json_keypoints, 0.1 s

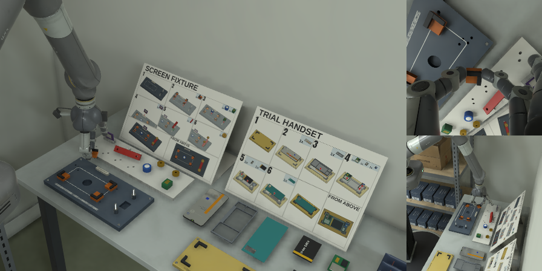R 593 26 82, 0 0 -100, 95 31 0, 23, tips 0 -25 175, 30 96 175, 0 22 177, -30 103 173. Base. Camera -378 -623 964, 79 21 -58, 31 -95 8
{"arm": {"points": [592.8, 25.3, 202.0, 572.6, 19.0, 81.9, 613.5, 32.5, 82.1], "thumb": [0.0, -24.8, 175.2], "index": [30.3, 96.5, 175.3], "middle": [0.0, 21.6, 177.4], "ring": [-30.3, 103.0, 173.3]}, "base": [0.0, 0.0, 0.000]}

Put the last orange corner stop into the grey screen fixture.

{"arm": {"points": [577.8, 45.9, 197.8, 562.8, 45.3, 77.9, 591.5, 46.2, 77.7], "thumb": [0.0, -10.9, 170.4], "index": [30.3, 94.6, 176.3], "middle": [0.0, 1.1, 169.3], "ring": [-30.3, 104.4, 172.1]}}
